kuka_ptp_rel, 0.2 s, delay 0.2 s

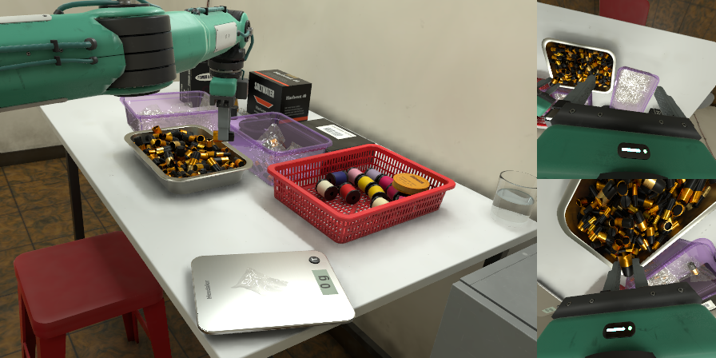R joints 93 -3 -99 43 98 -85 81, 751 44 109, 2 0 -100, 59 81 1, 23. L joints 116 48 -102 90 107 -97 41, 620 311 284, 0 0 -100, 0 100 0, 110. Torso joints 514. Camera 271 -789 470, 53 73 -43, 83 -55 8

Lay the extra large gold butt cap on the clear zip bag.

R: PTP_REL {A1 1.11, A2 7.49, A3 -1.21, A4 9.62, A5 0.22, A6 1.14, A7 1.95}
R: GRIP(17.1)
L: PTP_REL {A1 0.00, A2 0.07, A3 0.01, A4 0.02, A5 0.00, A6 0.01, A7 -0.06}
